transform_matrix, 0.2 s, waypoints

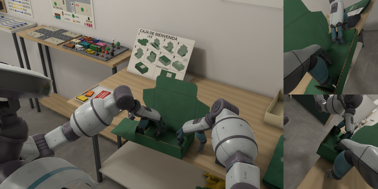R 812 -168 26, 7 0 -100, -13 99 -1, 57, tips 21 24 153, 29 101 155, 6 102 154. L 776 28 23, 1 -1 -100, -83 55 -1, 50, tips 20 -21 153, 30 -91 154, 6 -92 154. Base. Camera -97 -578 898, 68 51 -52, 60 -80 -1
right matrix: -0.989 -0.132 0.067 0.812 -0.132 0.991 0.001 -0.168 -0.067 -0.008 -0.998 0.026; gripper: 0.057; thumb: 0.021 0.024 0.153; index: 0.029 0.101 0.155; middle: 0.006 0.102 0.154
left matrix: -0.551 -0.835 0.006 0.776 -0.835 0.551 -0.011 0.028 0.005 -0.011 -1.000 0.023; gripper: 0.050; thumb: 0.020 -0.021 0.153; index: 0.030 -0.091 0.154; middle: 0.006 -0.092 0.154
base: 0.000 0.000 0.000

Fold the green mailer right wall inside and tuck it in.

right matrix: -0.990 -0.125 0.067 0.816 -0.126 0.992 -0.001 -0.178 -0.066 -0.010 -0.998 0.026; gripper: 0.042; thumb: 0.021 0.025 0.153; index: 0.029 0.084 0.152; middle: 0.005 0.096 0.153
left matrix: -0.551 -0.834 0.003 0.776 -0.834 0.551 -0.005 0.032 0.003 -0.006 -1.000 0.006; gripper: 0.055; thumb: 0.017 -0.016 0.154; index: 0.030 -0.090 0.155; middle: 0.006 -0.091 0.155
